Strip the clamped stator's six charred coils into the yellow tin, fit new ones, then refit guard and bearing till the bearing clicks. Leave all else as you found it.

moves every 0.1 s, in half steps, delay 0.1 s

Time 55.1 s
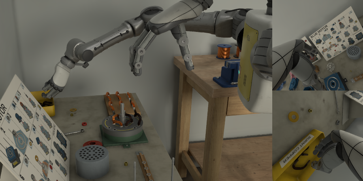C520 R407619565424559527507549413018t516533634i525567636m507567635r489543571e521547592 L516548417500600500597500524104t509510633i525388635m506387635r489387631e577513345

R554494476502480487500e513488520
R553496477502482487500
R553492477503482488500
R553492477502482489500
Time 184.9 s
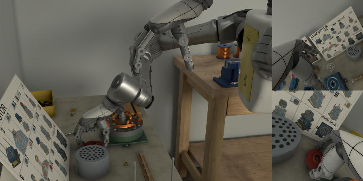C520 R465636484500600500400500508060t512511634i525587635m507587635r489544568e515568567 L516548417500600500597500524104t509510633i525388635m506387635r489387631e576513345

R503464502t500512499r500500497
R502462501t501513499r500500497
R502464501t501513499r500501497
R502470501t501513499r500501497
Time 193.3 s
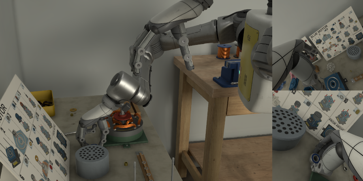C520 R465637484500600500402500481028t515528634i526571635m507571635r489543569e517570574 L516548417500600500597500524104t509510633i525388635m506387635r489387631e576513345

R502464501t501514497r500500497
R502460501t501514497r500500497
R503462502t501514496r500501497
R503470502t501514496r500501497
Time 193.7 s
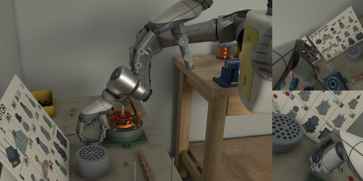C520 R465631484500600500402500481027t515528634i526571635m507571635r489543565e516565574 L516548417500600500597500524104t509510633i525388635m506387635r489387631e576513345

R502482501t501514496r500501497
Rt501514496
R502496501t501514497r500501498
Rt501514497
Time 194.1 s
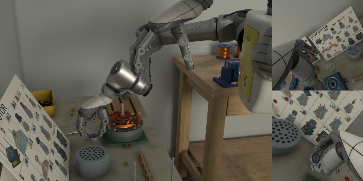C520 R465628484500600500402500481027t515528634i526571635m507571635r489545562e516563575 L516548417500600500597500524104t509510633i525388635m506387635r489387631e576513345

R503494502t501514497r500502499
R505478503t501514496
R507454507t501514496
R526438529t501514496e502454530
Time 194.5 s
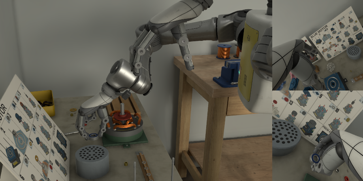C520 R465626485500600500402500481027t515528634i526571635m507571635r489547560e516562575 L515548417500600500597500524104t509510633i525388635m506387635r489387631e576513345

R547432552t501514497e512448558
R560432568t501514497
R566436574t501514497
R568446578t501514497
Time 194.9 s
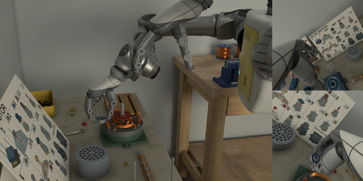C520 R473613493499600499402499481027t515528634i526571635m507571635r489547560e518553586 L516548417500600500597500524104t509510633i525388635m506387635r489387631e576513345

R568454576t501514497
R555474562t501514497
R541494544t501514496e523484541
R522502524t501514496e513492520
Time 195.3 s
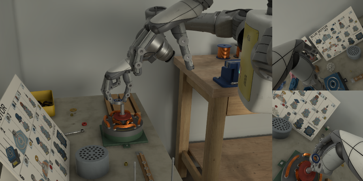C520 R486604508499600499402499481027t515528634i526571635m507571635r489547560e526547602 L516548417500600500597500524104t509510633i525388635m506387635r489387631e576513345

Rt501514496
R502500504t501514497
Rt501514497m499493497
Rt501514497
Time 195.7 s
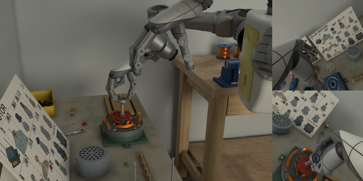C520 R489604511500600500402500481027t515528634i526571635m507571635r489547560e528546604 L515548417500600500597500524104t509510633i525388635m506387635r489387631e576513345

R503498502t501514497
R503500502t501514497m500494498
R503506502t500514497
R503510502t500515497
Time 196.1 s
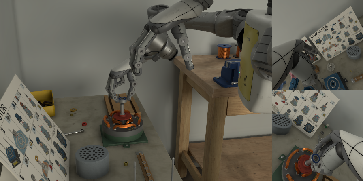C520 R489604511500600500402500481027t515528634i526571635m506570635r489547560e528546605 L516548417500600500597500524104t509510633i525388635m506387635r489387631e576513345

R503510502t500514497
R502512501t500514497
R502518501t500514496
R503526502t500514496
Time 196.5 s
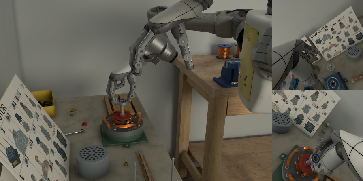C520 R489607511500600500402500481027t515528634i526571635m506571635r489547560e528548604 L516548417500600500597500524104t509510633i525388635m506387635r489387631e576513345

R503532502t500514496
R503532502t500514496
R503526502t500514497
R503516502t500508499i499496499m500496499
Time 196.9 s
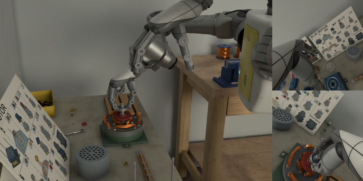C520 R489613511500600500402500481027t515528634i526571635m506571635r489547560e528553604 L515548417500600500597500524104t509510633i525388635m506387635r489387631e576513345

R503506502t500501500i500499500m500499500
R503502502t500499500i500501500m500501500
hold
Rt500499500i500501500m500501500
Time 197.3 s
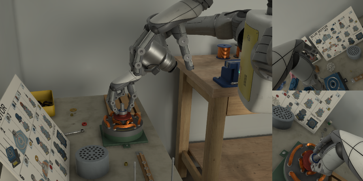C520 R489616511500600500402500481029t515527634i526573636m506572636r489547560e528555604 L516548417500600500597500524104t509510633i525388635m506387635r489387631e576513345

Rt500499500m500501500
Rt499496500i500504500m500504500
hold
Rt500498500i500504500r500499501
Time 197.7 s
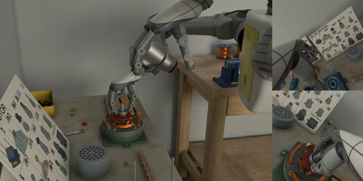C520 R489616511500600500402500481033t514525634i526575636m506574636r489547560e529556604 L516548417500600500597500524104t509510633i525388635m506387635r489387631e576513345

R502490501m500502500r500498505
R500478500500502500500i499501500r500497507
R500476500t501504500i499494500m500496500r500498509
Rt501508501i499491500m500491500e496484495
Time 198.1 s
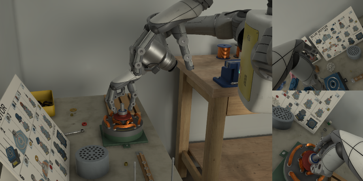C520 R489614511500600500402500482039t514523634i526579636m506578636r489545565e528554604 L516548417500600500597500524104t509510633i525388635m506387635r489387631e576513345

Rt502510500i500493499m500489499
Rt501504500i500494500m500495500
Rt501504500i500495500m500497500
Rt500504499i500498499m500498499
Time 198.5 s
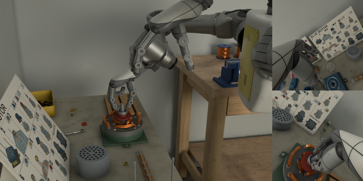C520 R489612511500600500402500482020t516532634i526570635m506568635r489544571e528552604 L516548417500600500597500524104t509510633i525388635m506387635r489387631e576513345

Rt501515496i499493498m500492497r500500498
Rt500501500i500499500m500499500r500500501
R502500501t500505499i500497500m500499500r500500499
R500504500t499497501i501502501m500504502r500500501
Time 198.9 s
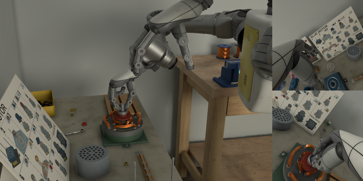C520 R489612511500600500402500482010t516537633i525564634m506563634r489544570e528552604 L516548417500600500597500524104t509510633i525388635m506387635r489387631e576513345

R502508501
R502510501
R503510502i500501500
R503514502
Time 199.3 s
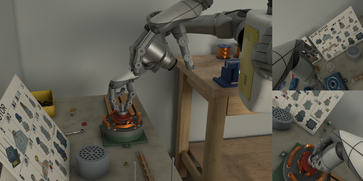C520 R489613511500600500402500482014t516535634i526565635m506565634r489544571e528553604 L516548417500600500597500524104t509510633i525388635m506387635r489387631e576513345

R503518502501500498500m501502501
R503520502m501503502
R503522502
Rm500504503
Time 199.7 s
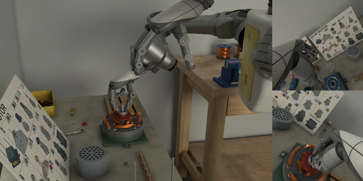C520 R489614511500600501402500482015t516534634i526566635m507564634r489544571e528554603 L516548417500600500597500524104t509510633i525388635m506387635r489387631e576513345

hold
hold
R505512503t499496500i500505500m501510504
R505504503t499492500i499510500m501515504
R505498503t498490500i500508500m500516504
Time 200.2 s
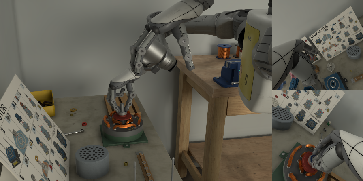C520 R489614511500600501402500482015t516535634i526567635m507565634r489544571e528554603 L516548417500600500597500524104t509510633i525388635m506387635r489387631e576513345

R505492503t499495500i500500501m500514504
R503492502t500499500i501500500m500504500
R503492502t500498500i500503500m500500498
Rt499495500i500507499m500501498
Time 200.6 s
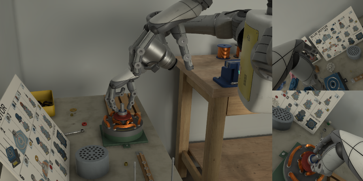C520 R489613511500600501402501482033t515526634i526573636m507579637r489544571e528553604 L515548417500600500597500524104t509510633i525388635m506387635r489387631e576513345

Rm500501499
Ri500503500
R502500501
R503508502
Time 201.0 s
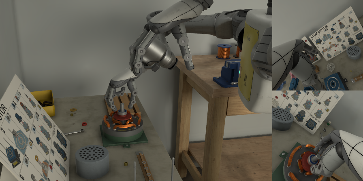C520 R489613511500600501402501482041t514522634i526579635m507580635r489544571e528553604 L516548417500600500597500524104t509510633i525388635m506387635r489387631e576513345

R503516502
R502520501
R502518501
hold
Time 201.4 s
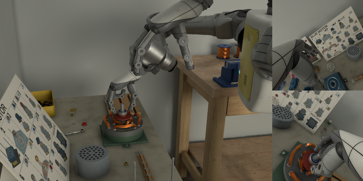C520 R489616511501600501402501482042t514522634i526580635m507580635r489544571e528555604 L516548417500600500597500524104t509510633i525388635m506387635r489387631e576513345

hold
hold
Rt501504500i500497500m500496500
Rt501505500i500495500m500495500
Rt501505500i500495500m500495500
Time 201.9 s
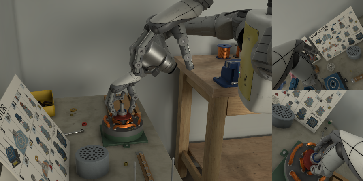C520 R489617511500600501402500482040t514522634i526579635m507579635r489544571e528556604 L516548417500600500597500524104t509510633i525388635m506387635r489387631e576513345

Rt501504500i500495500m500495500
Rt501504500i500495500m500495500
Rt500499500i500495500m500495500
Rt500502499i499499499m500498499
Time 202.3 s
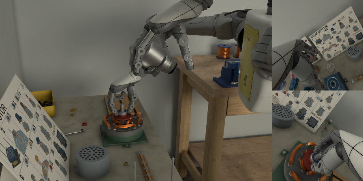C520 R489617511500600501402500482029t515527634i526573636m507573636r489544571e528556604 L516548417500600500597500524104t509510633i525388635m506387635r489387631e576513345

Rt501508498i499497499m500497498r500500498
Rt501513497i499496498m500496497r500500497
Rt501511498r500500497
Rt501510498i499494499m499495499r500500497
R502494501t500510498r500500497
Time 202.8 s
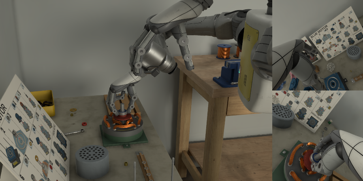C520 R489617511500600501402501482028t515529634i526573635m507572635r489544568e528556604 L516548417500600500597500524104t509510633i525388635m506387635r489387631e576513345

R502492501t500510498r500500497
Rt500510498m500495498r500501497
Rt500510498r500501497
Rt500510497r500501497
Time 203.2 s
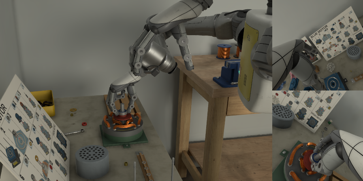C520 R489617511501600501402501482028t515528634i525573636m506572635r489544564e528556603 L515548417500600500597500524104t509510633i525388635m506387635r489387631e576513345

Rt500510497r500501497
Rt500505499i500497499m500498499r500500499
Rt500500501i500499500m500500501r500499502
Rt500499500i500501500m500501500
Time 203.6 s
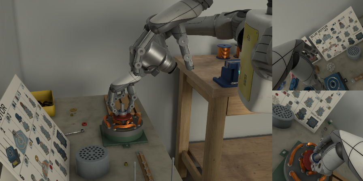C520 R489617511500600501402501482028t515528634i526573636m506572635r489545561e528556604 L515548417500600500597500524104t509510633i525388635m506387635r489387631e576513345

hold
Rt500499500i500501500m500501500
Rt500499500i500502500m500501500
Rt499496500i500505500m500505500
Rt499496500i500505500m500506500r500500504
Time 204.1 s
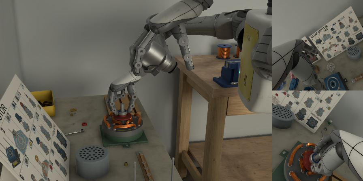C520 R489616511500600500402500482032t515526634i526575636m506574636r489544563e528556603 L516548417500600500597500524104t509510633i525388635m506387635r489387631e576513345

Rr500499506
Rr500499506
hold
Rr500500502
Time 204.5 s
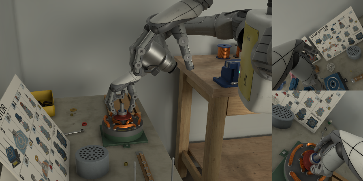C520 R489616511500600501402501482041t514522634i526579636m506580636r489543569e528556604 L516548417500600500597500524104t509510633i525388635m506387635r489387631e576513345

R503490502t500498500i500502500m500502500
R503472502t499494500i500506500m500506500
R501446503t499491500i500509500m500509500e497458501
R499422504t498490500i500510500m500510500e499436504
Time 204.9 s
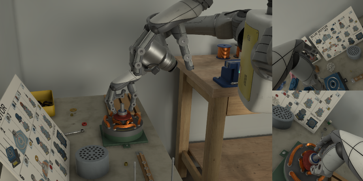C520 R489614511500600500402500482046t514520634i526582636m506582636r489543571e528554604 L515548417500600500597500524104t509510633i525388635m506387635r489387631e576513345

R496412517t498489500i500511500m500510500e509430515
R487414537t498490500i500510500m500510500e524432533
R477426561
R471438577
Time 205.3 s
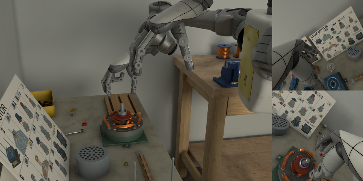C520 R488597514500600500402500482072t511507634i526596636m507595636r489543571e530541607 L516548417500600500597500524104t509510633i525388635m506387635r489387631e576513345

R470446578
R473452571
R480464556
R487476534
